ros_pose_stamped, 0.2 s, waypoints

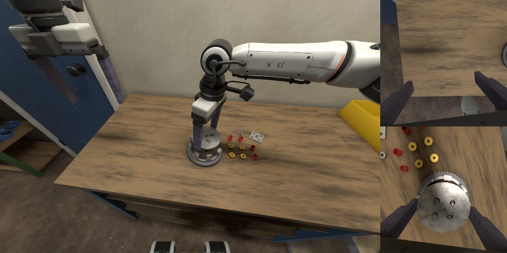R 449 -59 104, 0 0 -100, -82 57 0, 107. L 463 269 252, 0 0 -100, 0 -100 0, 128. Base. Head 0 46. Camera 151 0 455, 70 0 -72, 0 -100 0
right_pose: {position: {x: 0.4494, y: -0.0586, z: 0.1042}, orientation: {x: -0.463, y: 0.886, z: 0.000, w: 0.000}}
right_gripper: {position: 0.1068}
left_pose: {position: {x: 0.4629, y: 0.2694, z: 0.2518}, orientation: {x: 1.000, y: 0.000, z: 0.000, w: 0.000}}
left_gripper: {position: 0.1280}
base: {forward: 0.0000, left: 0.0000, turn_left: 0.000}
head: {pan: -0.001, tilt: 0.799}

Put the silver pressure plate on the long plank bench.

right_pose: {position: {x: 0.4496, y: -0.0586, z: 0.1258}, orientation: {x: -0.463, y: 0.887, z: 0.000, w: -0.001}}
right_gripper: {position: 0.0969}
left_pose: {position: {x: 0.4631, y: 0.2693, z: 0.2517}, orientation: {x: 1.000, y: 0.000, z: 0.000, w: 0.000}}
head: {pan: -0.001, tilt: 0.796}
